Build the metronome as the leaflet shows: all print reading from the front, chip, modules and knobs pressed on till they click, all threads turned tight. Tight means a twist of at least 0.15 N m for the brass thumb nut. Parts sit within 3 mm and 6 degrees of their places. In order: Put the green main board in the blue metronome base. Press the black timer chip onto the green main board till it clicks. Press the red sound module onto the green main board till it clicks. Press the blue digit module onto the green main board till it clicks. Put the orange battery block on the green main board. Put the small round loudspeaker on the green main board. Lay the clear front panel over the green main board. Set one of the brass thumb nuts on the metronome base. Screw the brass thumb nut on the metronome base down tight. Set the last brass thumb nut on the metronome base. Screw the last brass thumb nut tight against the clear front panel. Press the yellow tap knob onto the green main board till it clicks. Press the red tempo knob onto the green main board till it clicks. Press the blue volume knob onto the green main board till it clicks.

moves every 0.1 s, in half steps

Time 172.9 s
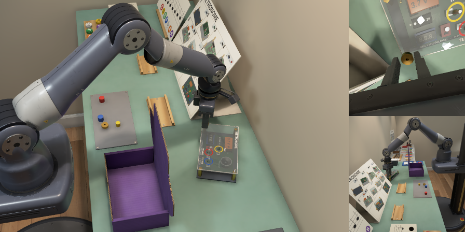C546 R532752486499600501493501400031e476637454

R499498498499394498500
R498498497497396499500
R498498497497396499500
R499498498500396500500
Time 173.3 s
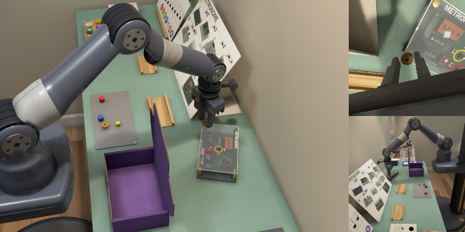C546 R532752486499600499565500424031e476638454

R499498498500396500500
R498498497499396498500
R498498497499396498500
R499498498497396499500
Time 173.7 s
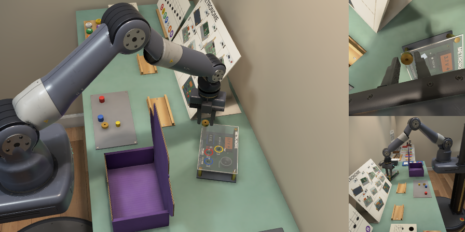C546 R532752485499600499600501492031e476637454

R499498498497396499500
R499498498499396498500
R499498498499394498500
R499498498497396499500
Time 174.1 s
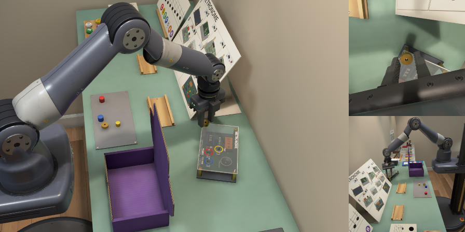C546 R532752486501600499576500565031e476637454

R499498498498394501500
R499498498500394500500
R499498498499396498500
R499498498499396498500
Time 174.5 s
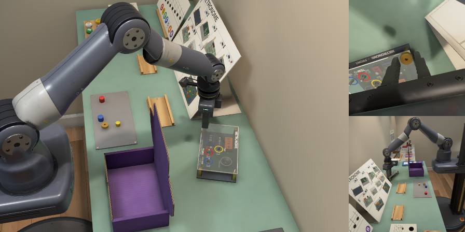C546 R533752486501600499508501600031e476637454

R497498499500402500500
R498498497500438500500
hold
R499498498500496500500
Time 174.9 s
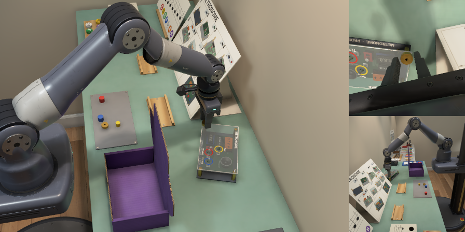C546 R532752486501600500471500596031e476637454

hold
hold
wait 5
R498500497500500500492
hold
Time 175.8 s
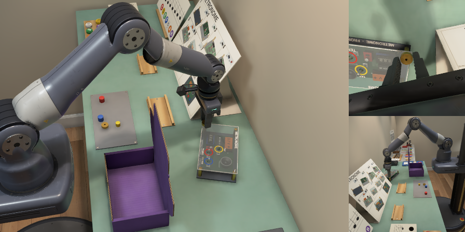C546 R532752486501600500471500596024e476637454

R499498498500500500491
R497498499500500500492
hold
R497498499500500500492
R499498498500524500500
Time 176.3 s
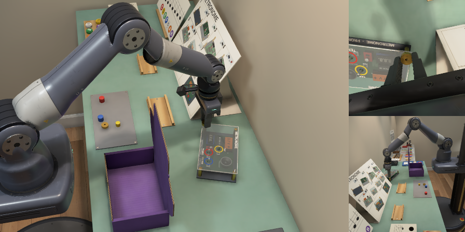C546 R532752486501600500473500596022e476637454

R499498498502566499500
R499498498502594499500
R497498499503604501500
R497498499503604501500
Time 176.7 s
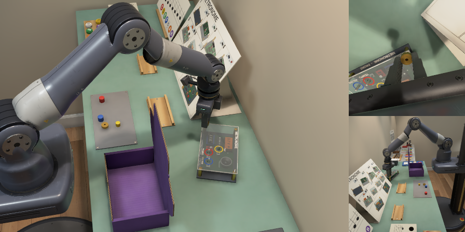C546 R532752485501600499541501591022e476637454

R497498499503606501500
R497498499503604501500
R497498499504604499500
R498498501504606499500
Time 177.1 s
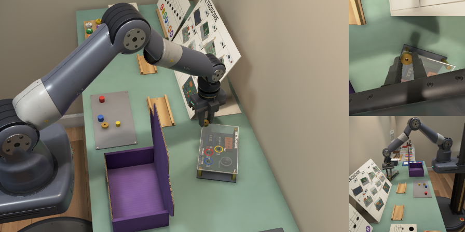C546 R532752485500600499593501537022e476638454

R498498501503606501500
R498498501502606499500
R498498501503604501500
R498498501504604499500
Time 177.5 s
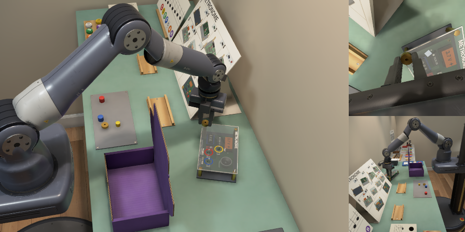C546 R532752485499600498592501460022e476638454

R498498501503606498500
R498498501503606501500
R498498501503604501500
R500498500504606499500
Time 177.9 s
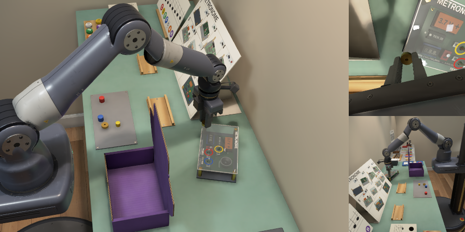C546 R532752485499600499537500407022e476638454

R500496500504604499500
R500496500504606499500
R500496500503604501500
R500496500503604501500
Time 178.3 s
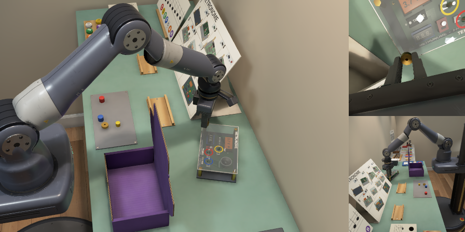C546 R532752486499600500461499408022e476638454

R500496500504606499500
R500496500503606498500
R500496500503606498500
R500496500503604498500
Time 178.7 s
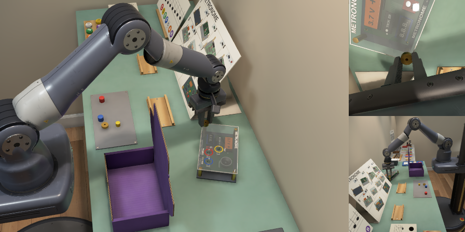C546 R532752486499600501407500463022e476637454

R500496500502604499500
R499496498502580499500
R499496498502540499500
hold
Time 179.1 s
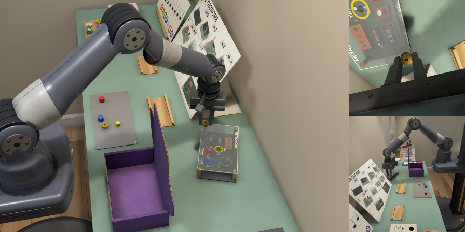C546 R532752486500600500400500509022e476637454

hold
R499496498502500499500
hold
R499496498502500499510
R499496498502500499509
hold
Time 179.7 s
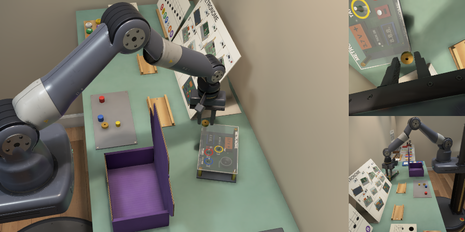C546 R532752486500600501400500509032e476637454

hold
R499500498500476500500
R499500498497434499500
R499498498497406499500
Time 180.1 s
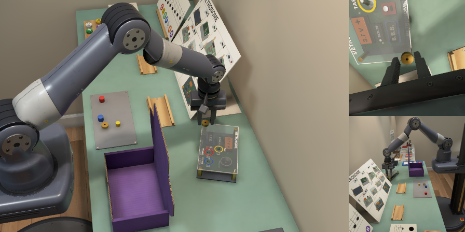C546 R533752486500600501401500487031e476637454

R496498498500396500500
R496498498500396500500
R499498498499394498500
R499498498497392499500
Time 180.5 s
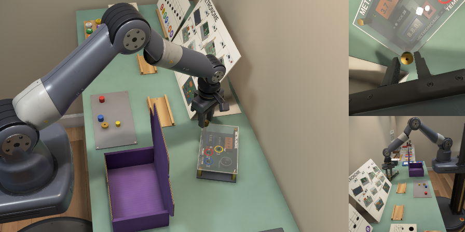C546 R532752486499600501439501420031e476637454

R498498497497396499500
R499498498500394500500
R499498498500394500500
R499498498499396498500
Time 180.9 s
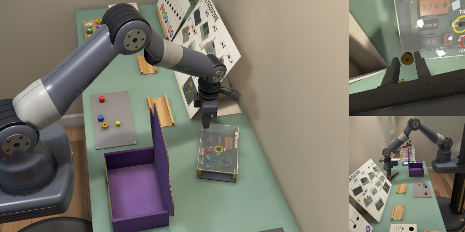C546 R532752486499600501513501401031e476638454

R498498497499394498500
R498498497497394499500
R499498498497396499500
R497498499497396499500
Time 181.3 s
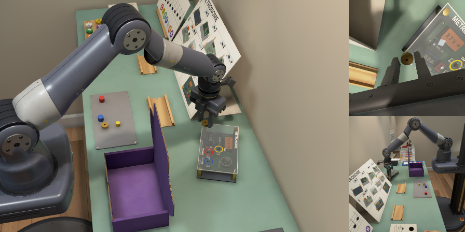C546 R532752486499600499580500440031e476638454

R499498498500394500500
R499498498500394500500
R499498498499394498500
R499498498497394499500
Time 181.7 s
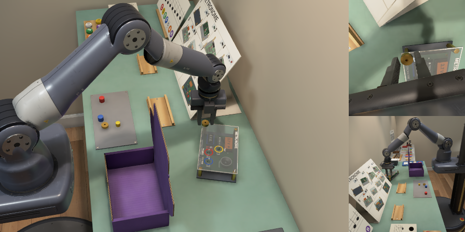C546 R532752486500600499599500514031e476638454

R499498498497394499500
R499498498499396498500
R498498497500394500500
R498498497500394500500
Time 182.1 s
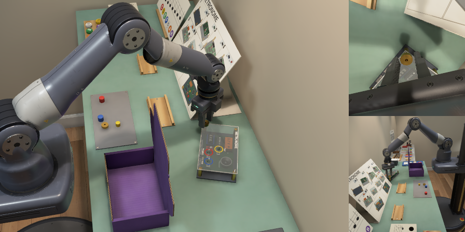C546 R532752486500600499560501580031e476637454

R499498498499394498500
R499496498499418498500
R499498498500460500500
hold
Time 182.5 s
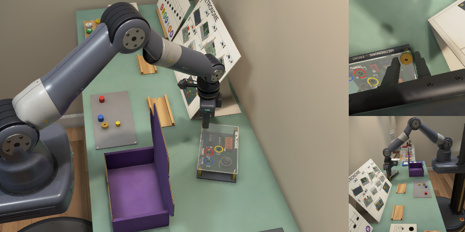C546 R532752486501600500507500600031e476637454

R499498498500500500500
hold
R496498498500500500491
hold
R499498498
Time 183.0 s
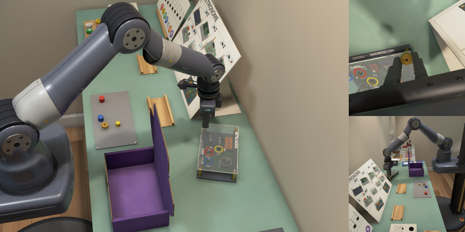C546 R532752486501600500506500600023e476637454

R500498500500500500492
hold
R499498498500500500492
R499498498502526499500
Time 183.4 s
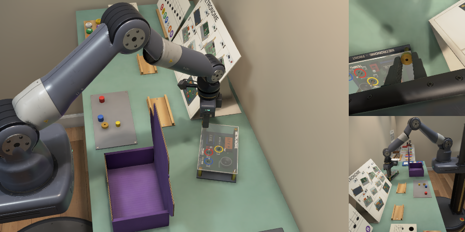C546 R532752486500600499506501600022e476637454

R499498498502570499500
R499498498502600499500
R499498498503610501500
R499498498503612501500
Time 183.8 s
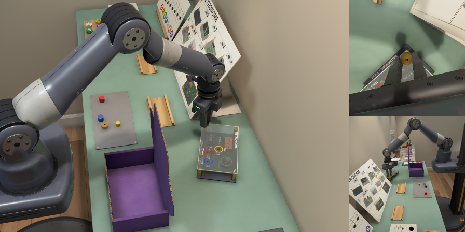C546 R532752485500600499565501576022e476637454

R499498498503612501500
R497498499502612499500
R497498499502612499500
R497498499503612501500
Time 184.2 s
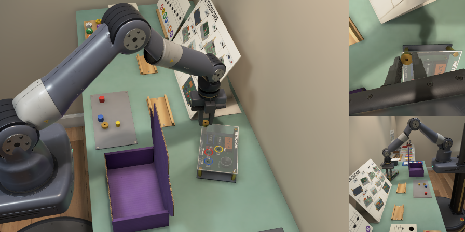C546 R532752485499600498600501502022e476638454

R499498498504612499500
R499498498502612499500
R499498498502612499500
R498498501503612501500
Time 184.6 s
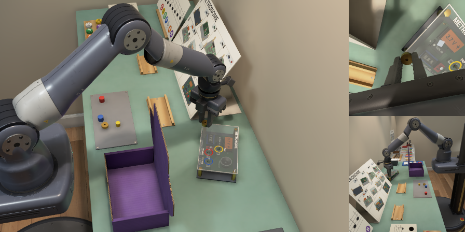C546 R532752486499600499568500427022e476638454

R498498501503612501500
R498498501503606501500
R498498501503596501500
R498498501503588501500
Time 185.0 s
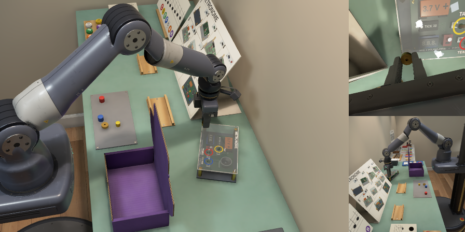C546 R532752486499600500499500400022e476638454

R497498499502588499500
R497498499503588498500
R498498501504588499500
R500498500503568501507
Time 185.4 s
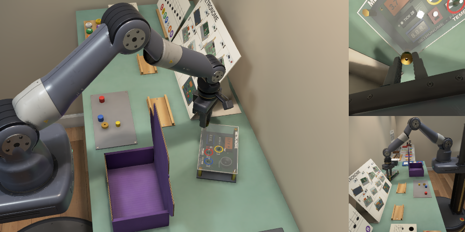C546 R532752486499600501440500420024e476637454

R500498500500534500500
R499498498500510500500
hold
hold
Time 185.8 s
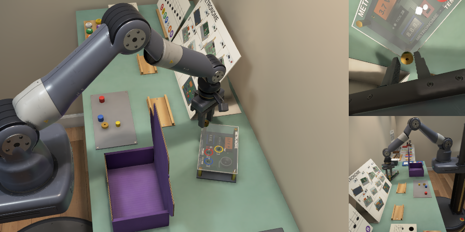C546 R532752486499600501429500430031e476638454

hold
R499498498500500500491
hold
hold
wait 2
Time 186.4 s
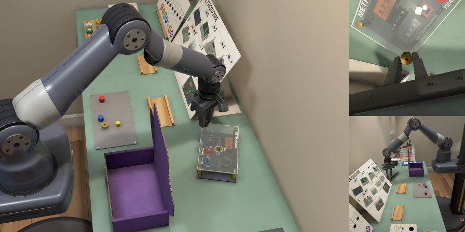C546 R532752486499600501429500430024e476638454

R500498500502500499492
hold
R500498500502500499492
R500498500502516499500
R500498500502544499500
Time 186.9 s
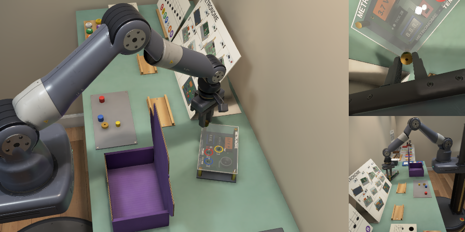C546 R532752486499600501426500433024e476638454

R500498500502564499500
R500498500502570499500
R499498498502572499500
R499498498502574499500
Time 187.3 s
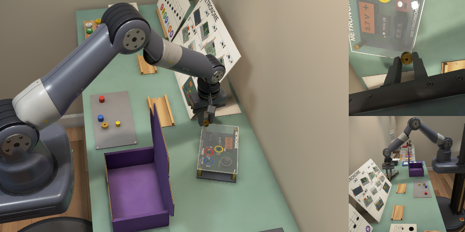C546 R532752486500600501403501475024e476637454

R499498498500558500510
R499498498500530500507
hold
hold
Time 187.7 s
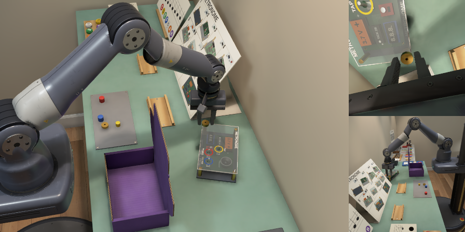C546 R532752486501600501400501501031e476637454

hold
hold
R496482498500496500500
R492468498500490500500
R477470501500468500500
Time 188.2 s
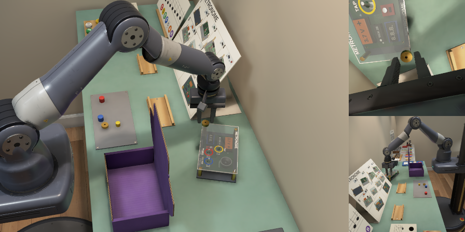C546 R532749486501600501400501498031e474635453

R458480510500444500500
R436486520500432500500
R418492525500428500500
R406498526500430500500
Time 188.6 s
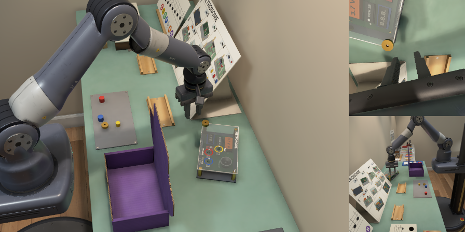C546 R519746490500600501412501452031e468628455

R401502525500434500500
R395506521498438501500
R395508514498440501500
R395512507500442500500
